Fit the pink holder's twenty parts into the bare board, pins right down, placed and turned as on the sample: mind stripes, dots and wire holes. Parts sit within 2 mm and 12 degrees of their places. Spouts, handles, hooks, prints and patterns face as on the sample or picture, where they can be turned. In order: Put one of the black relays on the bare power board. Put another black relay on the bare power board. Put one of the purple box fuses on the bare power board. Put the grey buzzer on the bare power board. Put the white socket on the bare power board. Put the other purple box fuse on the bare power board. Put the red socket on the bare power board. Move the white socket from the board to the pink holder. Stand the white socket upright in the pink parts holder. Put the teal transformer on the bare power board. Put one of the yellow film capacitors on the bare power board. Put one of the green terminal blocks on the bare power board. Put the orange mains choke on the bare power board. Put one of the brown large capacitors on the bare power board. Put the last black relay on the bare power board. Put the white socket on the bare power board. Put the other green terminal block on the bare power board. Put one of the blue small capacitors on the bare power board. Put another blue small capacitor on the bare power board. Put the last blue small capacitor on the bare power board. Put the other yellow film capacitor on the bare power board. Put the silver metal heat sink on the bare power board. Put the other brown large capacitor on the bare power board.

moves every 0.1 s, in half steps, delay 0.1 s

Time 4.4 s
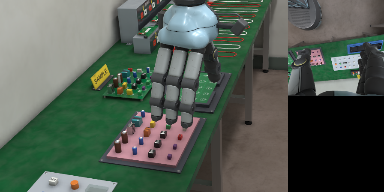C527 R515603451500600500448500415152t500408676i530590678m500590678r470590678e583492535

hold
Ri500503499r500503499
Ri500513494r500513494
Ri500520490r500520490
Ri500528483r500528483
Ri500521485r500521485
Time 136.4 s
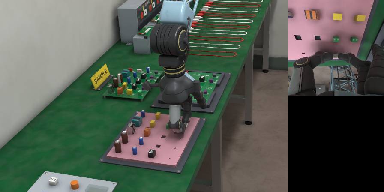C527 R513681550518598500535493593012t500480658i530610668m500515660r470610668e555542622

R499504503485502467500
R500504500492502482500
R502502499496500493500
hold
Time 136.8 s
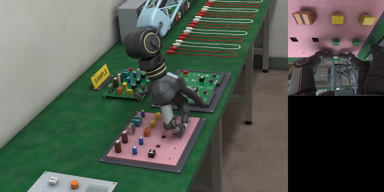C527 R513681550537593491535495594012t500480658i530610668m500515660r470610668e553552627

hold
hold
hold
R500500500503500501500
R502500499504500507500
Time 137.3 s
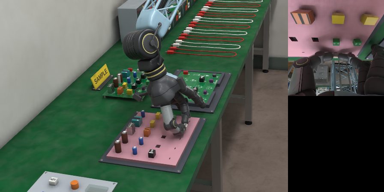C527 R513681550537592491535496594012t500480658i530610668m500515660r470610668e553552627

R501500497506500511500
R502500499504500507500
R500502500
R500504500
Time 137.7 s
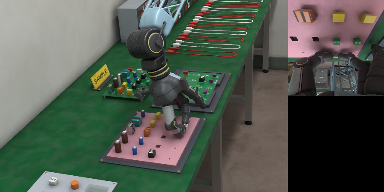C527 R513681549532594494535494594012t500480658i530610668m500515660r470610668e553549625

R500504500
hold
R501502502
R501502502
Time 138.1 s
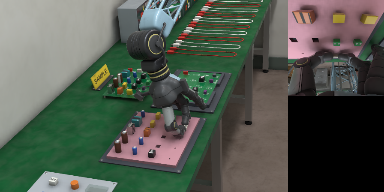C527 R513682549533594494535494594012t500480658i530610668m500515660r470610668e553549625

R500504500
R500500500
hold
hold
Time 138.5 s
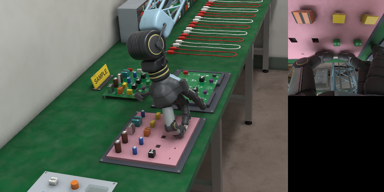C527 R513682550532594494535494594012t500480658i530610668m500515660r470610668e553549625

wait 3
Rm500497499
Rt500501500m500499500
Rt500499500m500499500
Rm500501500
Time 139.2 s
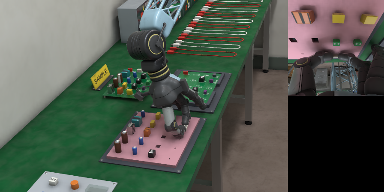C527 R513682550532594494535494594012t500480658i530610668m500516660r470610668e553549625

hold
Rt500498500m500501499
Rm500502499
Rt500495500m500504499
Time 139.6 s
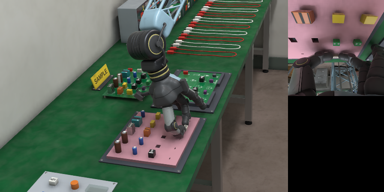C527 R513682550532594494535494594015t500479658i530610668m500517660r470610668e553549625

Rt500495500
Rt500495500m500502500
Rt500496500
hold
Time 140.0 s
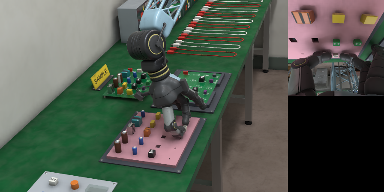C527 R513682550532594494535494594022t500475658i530610668m500520659r470610668e553549625

hold
Rt500501501
Rt500502501
hold
Rt500502500
hold
R500496500
R500488500
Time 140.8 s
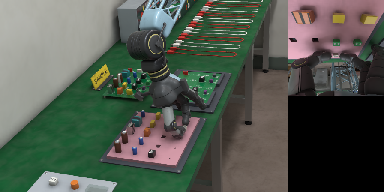C527 R513682550532594494535494594022t500475658i530610668m500520660r470610668e553549625

R500476500501498502500i500505497m500501500r500505497
R502466499502496506500t500501500i500510493r500509494
R502456499503492516500i500511492r500510493
R504450499504488524500i500509493r500509493
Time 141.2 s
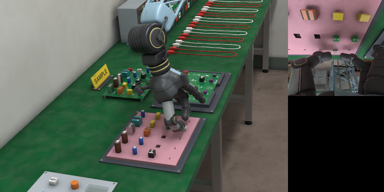C527 R513677550530595495533495594022t500476658i530617663m500521660r470616664e555546625

R504448499503486528500r500506495
R504450499502484531500i500503497
R504458499501486529500i500502498r500502498
R504468501501488523500
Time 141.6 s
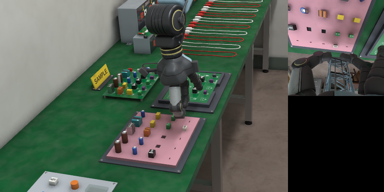C527 R513665550507600499523499597022t500476658i530624658m500521660r470624658e568528622

R502482499501494515500r500501499
hold
hold
hold
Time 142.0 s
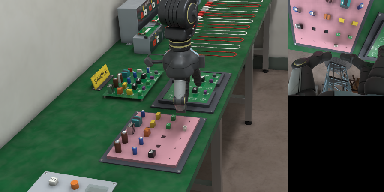C527 R513663549500600500520500598022t500476658i530624657m500521660r470624657e572524621

Rt500500501m500501501
Rt500491509m500510509
Rt500471519m500532519
Rt500446519m500550518
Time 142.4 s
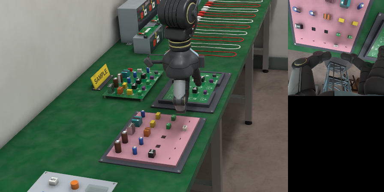C527 R513663549500600500520500598043t500467667i530624657m500533670r470624657e572524621

Rt500442509m500556508
Rt500461501
Rt500481497m500520497
Rt500490497
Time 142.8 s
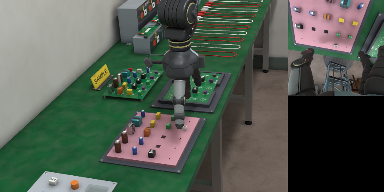C527 R513663549500600500520500598149t500414678i530624657m500587679r470624657e572524621

hold
R500500500500498500500t500498499m500498500
R498500501500496500500t500504499m500494500
R497500503500494500500t500508500m500491500
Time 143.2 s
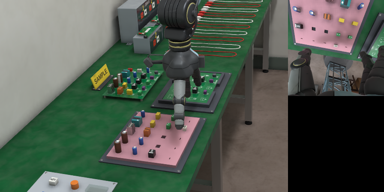C527 R513663549500600500519500598152t500410676i530624657m500587678r470624657e571524621

R489500506500486500500t500510500m500490500
R479500507500476500500t500510500m500490500
R470502510502468499500t500509500m500490500
R466504511502462499500t500507499m500490499
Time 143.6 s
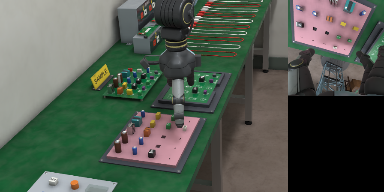C527 R509664551501600500503500600129t500422677i530624657m500574678r470624657e570528624

R464504512503458501500t500506499m500489499
R465504514503458501500t500506499m500489500
R465502514503458501500t500507500m500489501
R465502514502458499500t500508500m500489500
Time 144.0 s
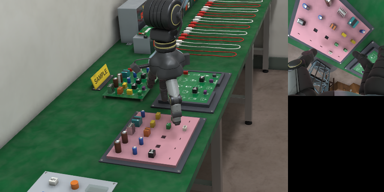C527 R502664554500600502473498596108t500429676i530624657m500561678r470624657e567534627

R465502514501458502500t500509500m500488500
R464504512501458502500t500509500m500489500
R463504514503458501500t500509500m500489500
R464504512503460501500t500509500m500489500
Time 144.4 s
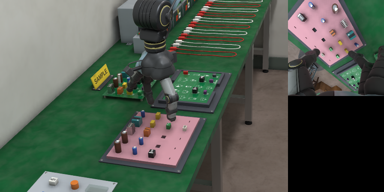C527 R495665556499600502448498585088t500437676i530624657m500549678r470624657e565539629

R464502512501460502500t500509500m500488500
R465502514501458502500t500509500m500488500
R463502514501458502500t500509500m500488500
R465504514501458502500t500510500m500489500
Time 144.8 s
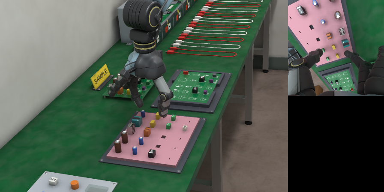C527 R486665559497600502422497562061t500449676i530624657m500533678r470624657e562546632

R466504513501460502500t500511500m500495500
R468508512501462504500t500512500m500496500
R475514508501470502500t500512500
R483518506501480502500t500512500m500498500
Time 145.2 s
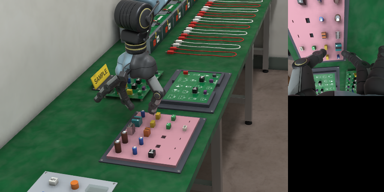C527 R480667562495600502409495541044t500459676i530624657m500527678r470624657e560551634

R490520503501490502500t500505500
R496518501501496502500t500502499i500497503m500494499r500497503
R500514500t500502500i500501500m500499500r500501500
R500508500t500505500
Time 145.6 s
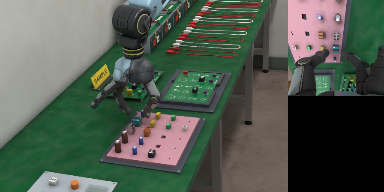C527 R478671562495600502406494534033t500467676i530624658m500523678r470624658e559555635

Rm500502500
R500500500t500501500m500501500
Rt500502500m500501500
Rt500502500i500502498
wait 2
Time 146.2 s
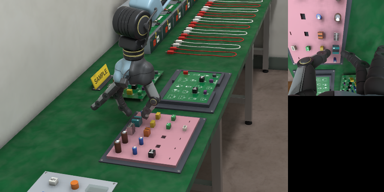C527 R478672562495600502406494535029t500472676i530623659m500525678r470624658e558555635

hold
R500502500
R500506500499500498500
R498512501
R498518501
R498520501
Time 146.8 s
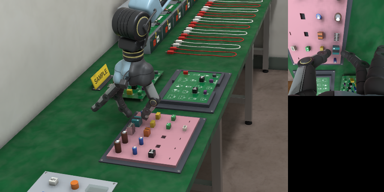C527 R478673562495600501406495535029t500472676i530623659m500525678r470624658e558556635

R500520500
R501514502
R501508502
Ri500503497
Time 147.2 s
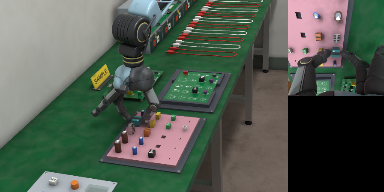C527 R478677562495600501406495535029t500472676i530623659m500525678r470624658e556558635

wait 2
R500500500t500504500i500502498m500497500
Rt500505500m500495500
Rt500505500
Rt500505500m500495500
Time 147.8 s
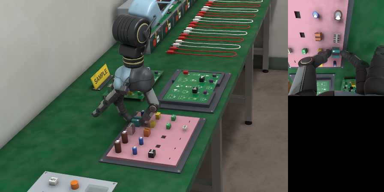C527 R478677562495600501406495535023t500475676i530622660m500522678r470624658e556558635

Rt500499500m500499500
Rt500503499i500502498m500496499r500499500
Ri500499501m500496498r500497502
Rt500505498i500498502m500495498r500496503
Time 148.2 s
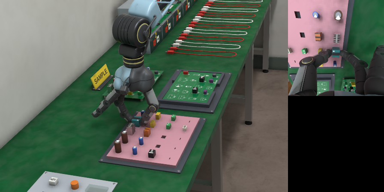C527 R478677562495600501406495535021t500476676i530621660m500521678r470621660e556558635

Rt500504499i500497502r500499501
Rr500501499
Ri500498501
R500498500i500495503r500501499
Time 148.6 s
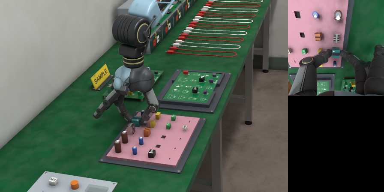C527 R478677562495600501406495535020t500477676i530617663m500520678r470615665e556558635

R500494500i500494504
R500484500
R500472500
R503462503
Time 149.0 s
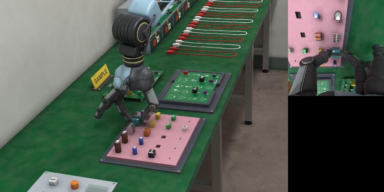C527 R478675562495600501406495535020t500477676i530612667m500520678r470613666e557557635

R508456510
R515460527
R526470548
R540482569
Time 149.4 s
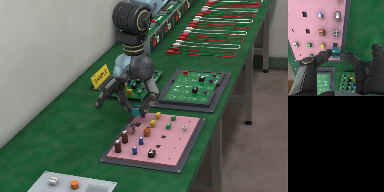C527 R480667566495600502406495535020t500477676i530611667m500520678r470613666e564551638

R549492585e571492550
R552498594
R554500600
R555500598501500497500
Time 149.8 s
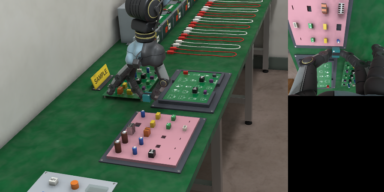C527 R490665584495600501406495535020t500477676i530611667m500520678r470613666e581549648

R555500598
R555500596
R555500598
R555500598
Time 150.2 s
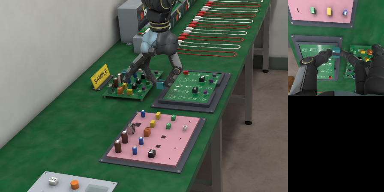C527 R502665605495600502406495535020t500477676i530611667m500520678r470613666e599547656

R553500596
R551504593e582508526
R548510588
R540520571503498501500
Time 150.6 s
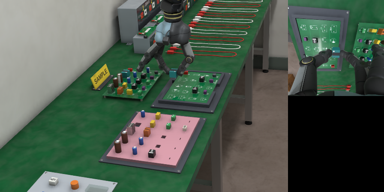C527 R513666625495600502406495534020t500477676i530611667m500520678r470613666e616549662

R526528548
R514532525502500499500
R506532511
R501524504
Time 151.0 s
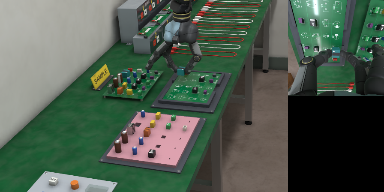C527 R518672634495600502406495534020t500477676i530611667m500520678r470613666e620552664

R500514500
hold
R499502498
hold
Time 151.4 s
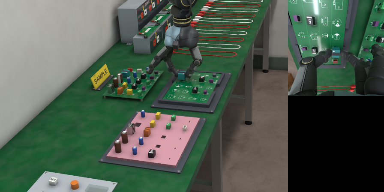C527 R518675634495600503406495534020t500477676i530611667m500520678r470613666e619553664

R500500500
hold
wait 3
R501500502498500501500
hold
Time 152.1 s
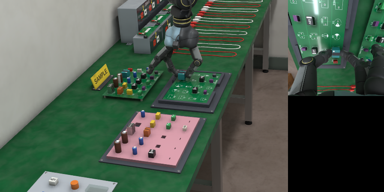C527 R518675634495600503406495534020t500477676i530611667m500520678r470613666e620553664

R501502502498498501500
R500502500
R500504500
R502504499
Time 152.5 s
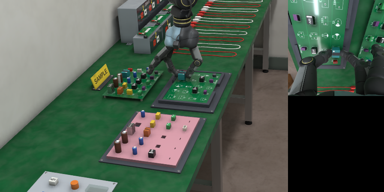C527 R518675634495600501406495533020t500477676i530611667m500520678r470613666e620554665

R500506500
R500504500
R500502500
hold
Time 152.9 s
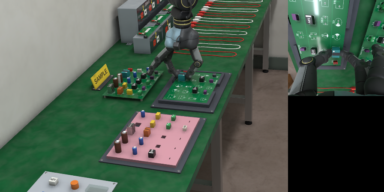C527 R518676634495600501406495533020t500477676i530611667m500520678r470613666e620554665

hold
Rt500502499m500498499r500502499
Rt500499500m500499500r500501500
Rm500501500
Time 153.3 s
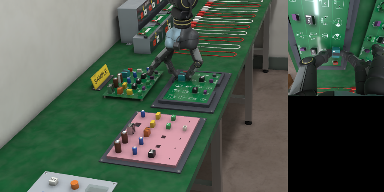C527 R518676634495600501406495533021t500477676i530611667m500521678r470614666e620554665

Rt500499500
Rt500499500m500501500
Rt500498500m500501500
Rt500497500m500502500
Rt500498500i500502499r500502498
Ri500507495m500502500r500507495
Ri500510493r500509492
Ri500509493
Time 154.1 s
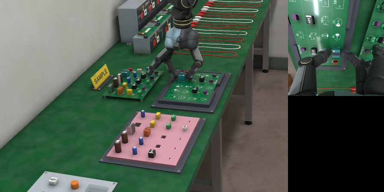C527 R518676634495600501406495533028t500473676i530616664m500524678r470614666e620554665

Ri500506495r500509492
R499494498r500508493
R499486498i500504496
R496474487500492500500r500503497
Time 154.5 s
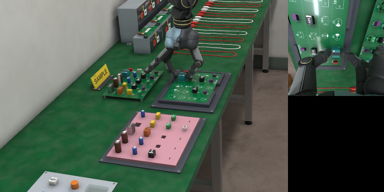C527 R518676634495600501406495533028t500473676i530621660m500524678r470620662e620554665

R490466470500478500500i500505496r500505496
R480464446500462500500r500503497
R470468421499446498500i500503497
R464478404499436498500r500505496
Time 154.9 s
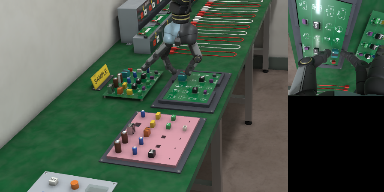C527 R515669626494600500401494514028t500473676i530625657m500524678r470620661e616552663

R462488397500430500500r500503497
R463496394500428500500
R461500395500428500500r500505496e424532491
R469502411498442501500r500505496e437550500
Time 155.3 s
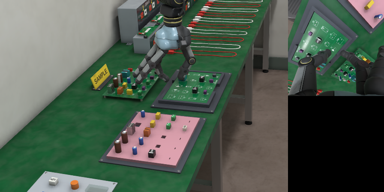C527 R507666604495600498407495464028t500473676i530625657m500524678r470619662e601556661

R483502447497466499500e466574518
R493500479499484498500r500504497e488592529
R495500491500492500500e500602532
R495500491501494502500e501606527
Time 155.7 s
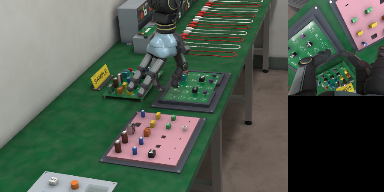C527 R504666594497600497418495442028t500473676i530625657m500524678r470624657e596573665

R496500489500494500500e494612521
R497500490500496500500e492622515
R498500492500498500500e490628508
R499500498
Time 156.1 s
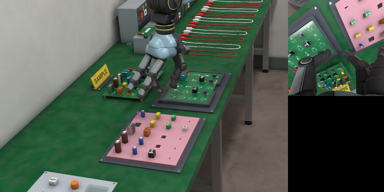C527 R503666592496600496420494440028t500473676i530625657m500524678r470624658e595598669

R498502501e496588499
Re495564497
hold
hold
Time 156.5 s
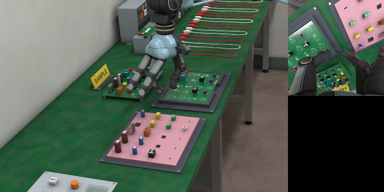C527 R503666593496600496421494440028t500473676i530625657m500524678r470624658e595610668

hold
hold
hold
hold
hold
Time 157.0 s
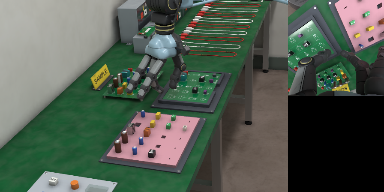C527 R503666593496600496421495440028t500473676i530625657m500524678r470624658e594610668

hold
R501484497
R502466493500502500500
R504440488500506500500e491466497
R503424484500508500500e487462498
